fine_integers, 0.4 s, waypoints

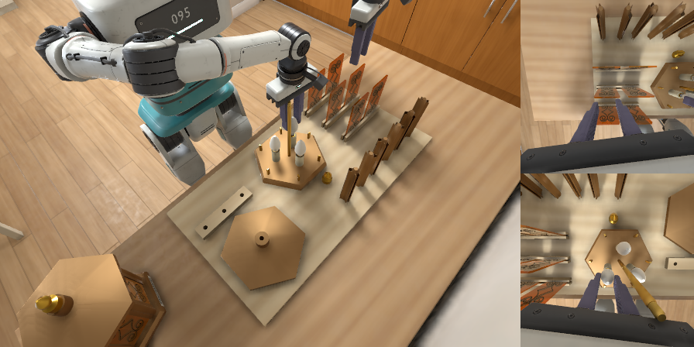R 369 134 136, 0 0 -100, -9 -100 0, 31. L 373 405 211, 0 0 -100, 18 -98 0, 40. Base. Camera 763 -265 781, -43 29 -85, 66 75 -8
36858,13358,13600,-31371,1356,39,3070,37329,40498,21133,-31285,-2827,52,4017,0,0,0

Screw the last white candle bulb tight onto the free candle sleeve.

36876,13270,12796,-31376,1363,27,2654,37344,40514,21108,-31285,-2826,50,4017,-15,5,1
